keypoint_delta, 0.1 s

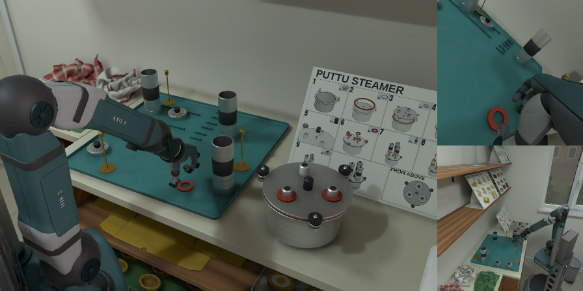R -101 747 966, 1 100 2, 53 -3 85, 30, tips 16 15 108, 16 78 108, 7 43 74. Base. Camera 781, -1 56 83, 100 2 0

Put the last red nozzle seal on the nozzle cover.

R500518500501500502496501495t500500500i500500500m500500499 B500500500
